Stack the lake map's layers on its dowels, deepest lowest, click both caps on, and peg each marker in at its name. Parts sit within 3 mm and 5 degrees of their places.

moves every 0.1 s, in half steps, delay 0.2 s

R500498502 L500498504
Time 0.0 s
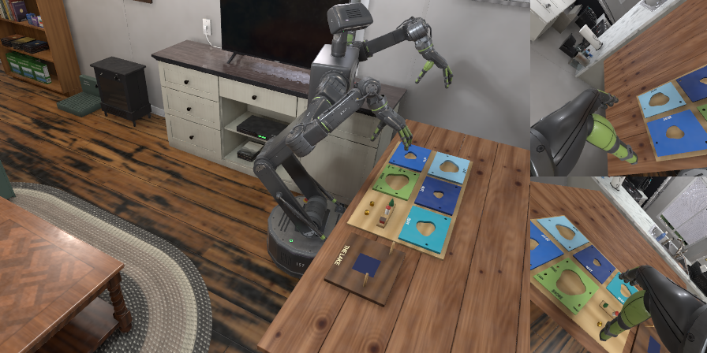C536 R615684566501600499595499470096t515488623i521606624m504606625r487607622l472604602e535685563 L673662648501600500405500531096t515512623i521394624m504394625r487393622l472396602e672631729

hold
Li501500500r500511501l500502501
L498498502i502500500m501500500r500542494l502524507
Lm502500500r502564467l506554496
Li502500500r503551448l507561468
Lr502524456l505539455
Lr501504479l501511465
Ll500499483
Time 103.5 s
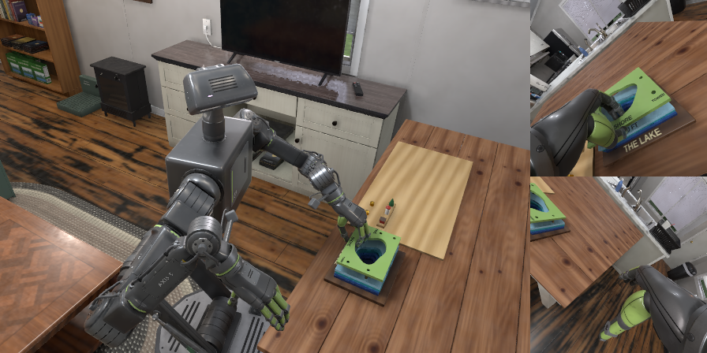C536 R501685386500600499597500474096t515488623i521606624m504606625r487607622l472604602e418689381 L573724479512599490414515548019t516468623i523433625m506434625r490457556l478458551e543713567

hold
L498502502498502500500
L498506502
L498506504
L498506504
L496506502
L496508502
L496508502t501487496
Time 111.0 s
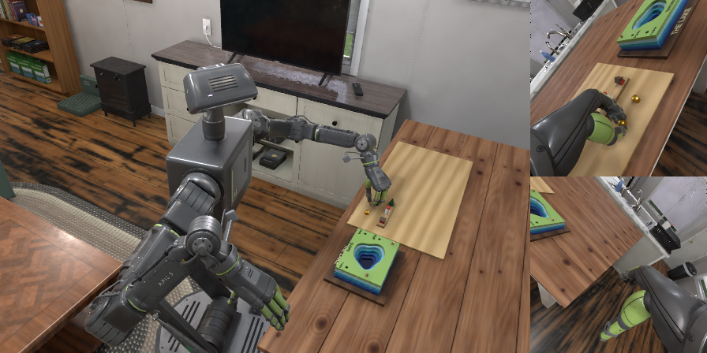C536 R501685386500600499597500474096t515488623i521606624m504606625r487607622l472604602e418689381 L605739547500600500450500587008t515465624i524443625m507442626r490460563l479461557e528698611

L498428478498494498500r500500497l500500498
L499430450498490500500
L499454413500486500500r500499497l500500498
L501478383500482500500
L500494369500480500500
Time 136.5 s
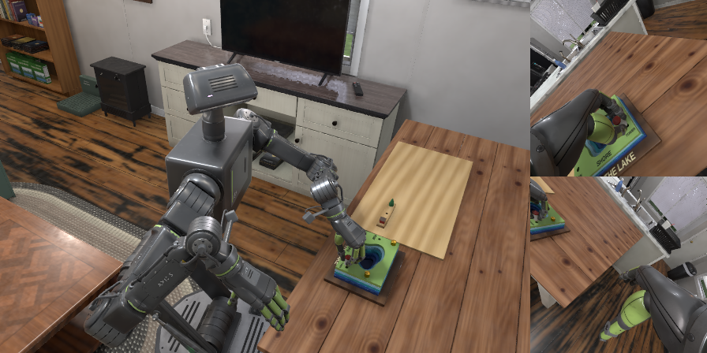C536 R501685386500600499597500474096t515488623i521606624m504606625r487607622l472604602e418689381 L565722458505600495423507564007t515463624i524443625m506441625r490457556l478458551e549704548

L498514500
L496512502
L496508504
L496506504
hold
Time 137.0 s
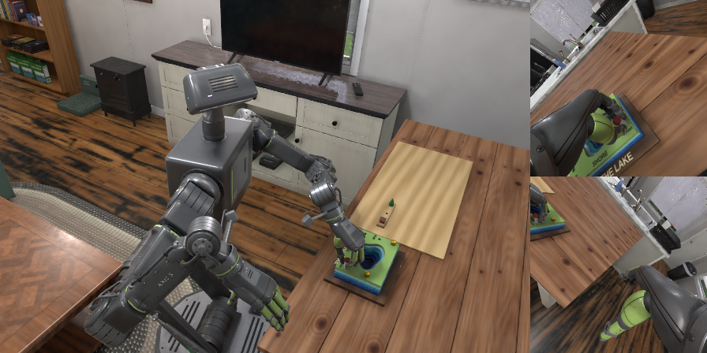C536 R501685386500600499597500474096t515488623i521606624m504606625r487607622l472604602e418689381 L565725457505600495423507563006t515463624i524443625m506441625r490457556l478458551e548706549

hold
L496500502t500492498i499505498m501506498
Lt500494498i499504498m500504498
Lt500498499i500501499m500502499
L496498502t500501500i500498500m499499500
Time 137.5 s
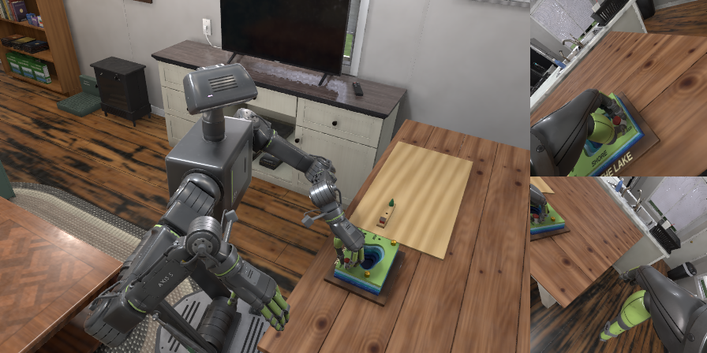C536 R501685386500600499597500474096t515488623i521606624m504606625r487607622l472604602e418689381 L565725458505600495423507563007t515464624i524443625m506441625r490457556l478458551e548706549

Lt500503500i500496501m500496500
L496496504t500504500i500495500m500495500
Lt500512500i500487500m500487500r500502504l500501503
L498496502t501510500i500490500m500492500
L498490502r500502507l501502506
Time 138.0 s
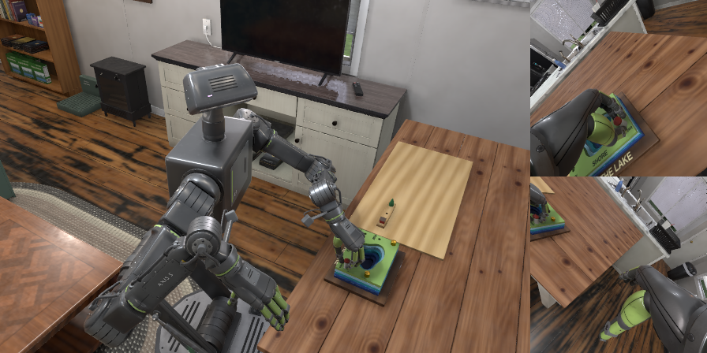C536 R501685386500600499597500474096t515488623i521606624m504606625r487607622l472604602e418689381 L565725458505600495423507564015t514468624i524438625m506436625r490457556l478458551e548706549

L496482502m501500500r500500504l500501503
L496468502t500501500r500500502
L496458504r500500502l500500502
L496462504
L496478502r500500502
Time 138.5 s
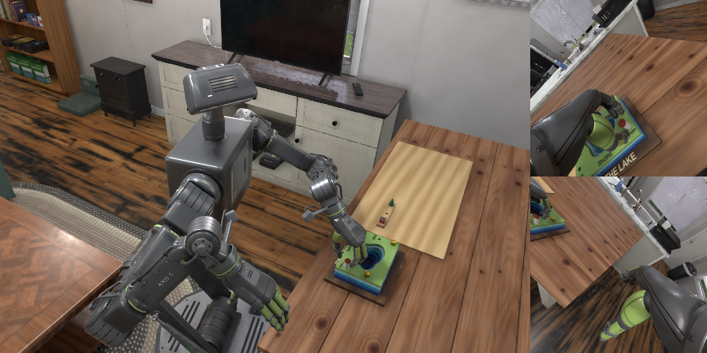C536 R501685386500600499597500474096t515488623i521606624m504606625r487607622l472604602e418689381 L565719458505600495423507564032t515477624i524430625m506429625r490459562l478460556e549704548

L498488502r500500502l500500502
hold
hold
L496500502r500501501l501500501
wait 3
Lt500504501i499495501m499504498
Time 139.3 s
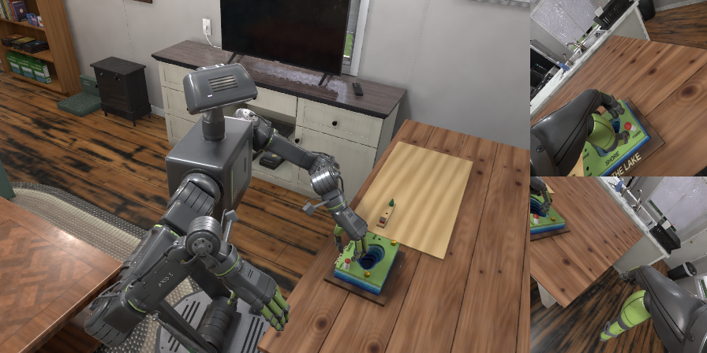C536 R501685386500600499597500474096t515488623i521606624m504606625r487607622l472604602e418689381 L565714458505600495423507564032t515477624i524430625m507429625r490460566l479461560e550701546

Lt500514502i497483502m498517487
Lt500526501i495473501m499525469
Lt500530498i494473498m501522460
Lt500522497i494482496m501510468
Lm501502480
hold
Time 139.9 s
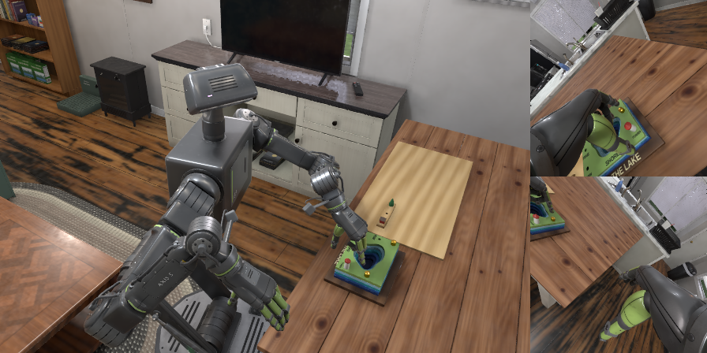C536 R501685386500600499597500474096t515488623i521606624m504606625r487607622l472604602e418689381 L565714458505600495423507564062t515505625i518400626m506456588r490460566l479461560e550701546

Lm500500495
L498500504t500490501i500506501
L503500512t500484501i500511501
L510500523t500485501i500513501e506494521
L520502536500498500500t500488500i500513500
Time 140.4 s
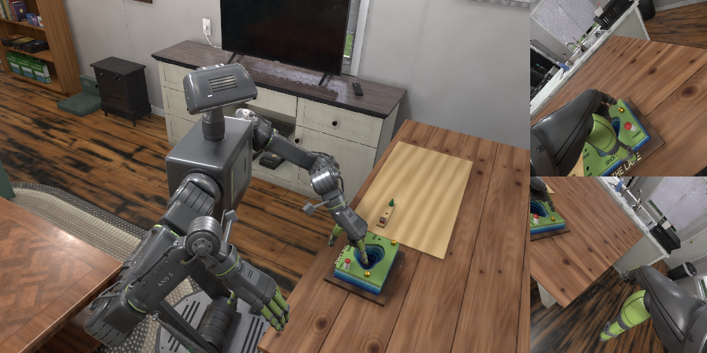C536 R501685386500600499597500474096t515488623i521606624m504606625r487607622l472604602e418689381 L565714458505600495423507564064t515506624i515399625m506457574r490460566l479461560e550701546

L531500550500496500500t500487500i500513500
L541502565502494502500t500486500i500513500
L550502580502494502500t500488500i500513500
L558500591502494502500t500490500i500512500
L564500598502492502500t500493499i500509499m500500499r500500499l500500499
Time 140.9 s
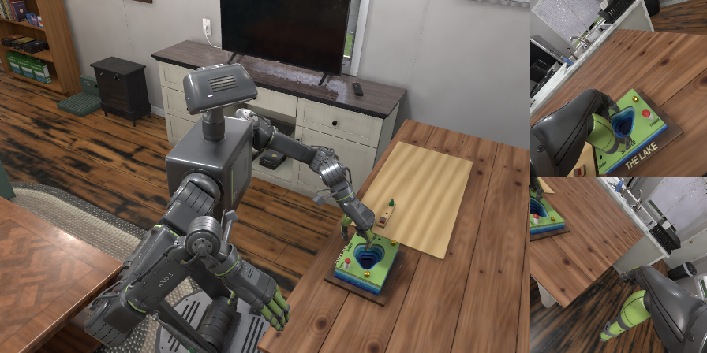C536 R501685386500600499597500474096t515488623i521606624m504606625r487607622l472604602e418689381 L574715470504600496421506561031t515484624i515420625m506457574r490460566l479461560e551701557

L567500602502492502500t500499500i500503500m500499500r500499500l500501500
L569500604502492502500t500497499i500505499
L567500602500492502500t501482495i502519495m500500498r500499498l500500498
L569504602500490502500t500494499i500505499m500500501r500500499l500499500e489484549
L564516596502492502500t502484496i502514496m500500498r500500498l500499498
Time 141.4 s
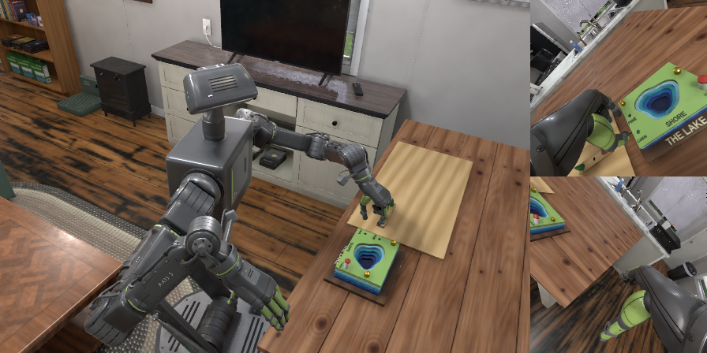C536 R501685386500600499597500474096t515488623i521606624m504606625r487607622l472604602e418689381 L590715494503600498417503556019t515477624i516430625m506456574r490460566l479461560e548699579

L559528589502492502500t499511503i498488503m500500502r500501501l500500501
L543546569
L527554545500496500500
L512552523t500505501
L501540510
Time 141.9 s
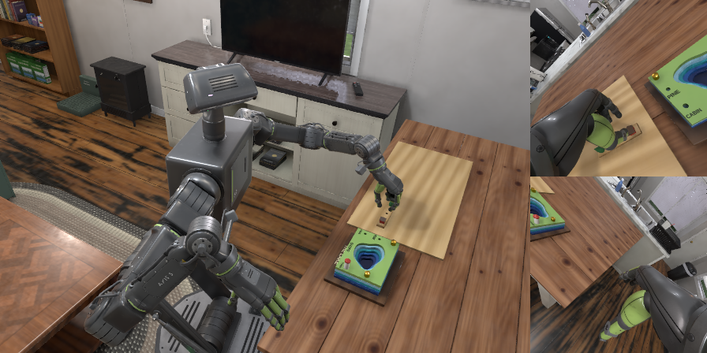C536 R501685386500600499597500474096t515488623i521606624m504606625r487607622l472604602e418689381 L607720518500600499414501551012t515472624i516434625m506457574r490460565l478461559e542697594

L496528502
L496516502
L496508502
L498504502
hold
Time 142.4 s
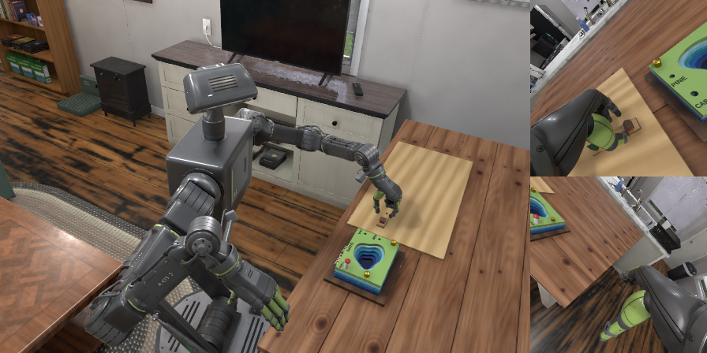C536 R501685386500600499597500474096t515488623i521606624m504606625r487607622l472604602e418689381 L609730520501600499413501550019t515477625i515430625m506457574r490460566l478461559e540700595

hold
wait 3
L496510502
L494518501
L494522503
L496520504
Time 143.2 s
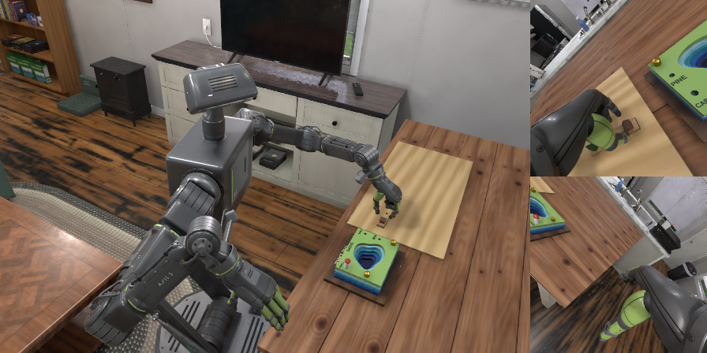C536 R501685386500600499597500474096t515488623i521606624m504606625r487607622l472604602e418689381 L609732520500600499413501550019t515477625i515430625m506457574r490460566l478461559e539701595

L498516504
L498510502
hold
hold
hold
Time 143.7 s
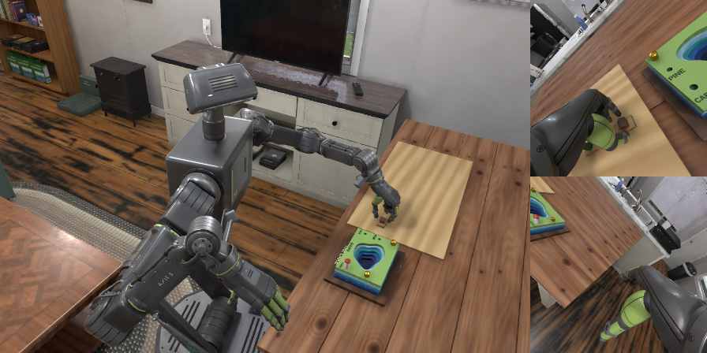C536 R501685386500600499597500474096t515488623i521606624m504606625r487607622l472604602e418689381 L609735520500600499413501550019t515477625i515430625m506457574r490460566l478461559e538703595

Lt500493500i500504500
hold
Lt500493500i500504500
Lt500494500i500505500
Lt500495500
Lt500495500i500505500
Lt500497499i500503499
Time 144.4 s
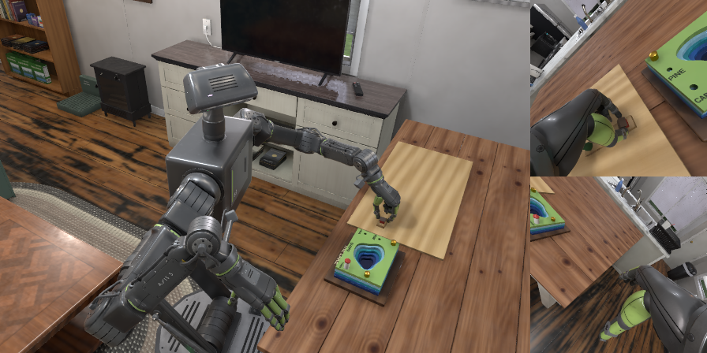C536 R501685386500600499597500474096t515488623i521606624m504606625r487607622l472604602e418689381 L609735520501600499413501550009t515469625i515434625m506457574r490460566l478461559e538703595

L498502504t501492497i501507498m500500498r500499499l501500499
Lt501488495i502512496m500500497r500500497l501500497
Lt501487495i502512496m500500497
L496494502t501487496i502513496m500500497r500500497
L496484502m500500497r500500497l501500498
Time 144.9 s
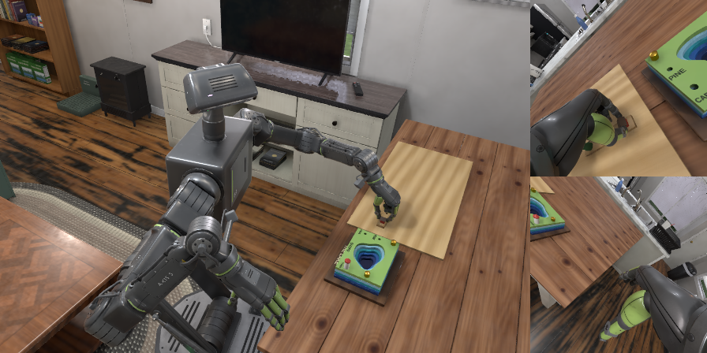C536 R501685386500600499597500474096t515488623i521606624m504606625r487607622l472604602e418689381 L609735520501600499413501550005t515467624i515436625m506456573r490460565l479461558e538703595

L498466502m500500497l501499498
L498450504m500500497r500500497l500500498
L498430502m500500497r500500497l500500498
L496412500
L478416478m500500497r499499498l500499498
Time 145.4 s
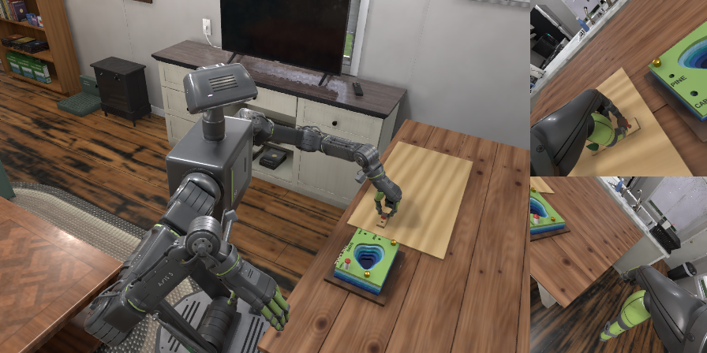C536 R501685386500600499597500474096t515488623i521606624m504606625r487607622l472604602e418689381 L609729520501600499413501550005t515467624i515437625m506456568r491460560l479460555e540700595

L448440444500500502500e538480444
L427468418e536494431
L421490411m500499498r500499499l500499499e530508425
L429510418e524514424
L441526433
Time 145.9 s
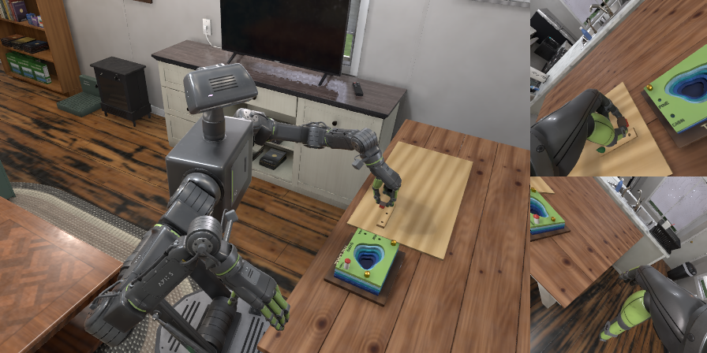C536 R501685386500600499597500474096t515488623i521606624m504606625r487607622l472604602e418689381 L600711510500600499413501550005t515467624i515437625m506456565r490459558l479460552e546694589

L458534457r500499499l500499499
L476540481
L492534499
L498522504
L498512504
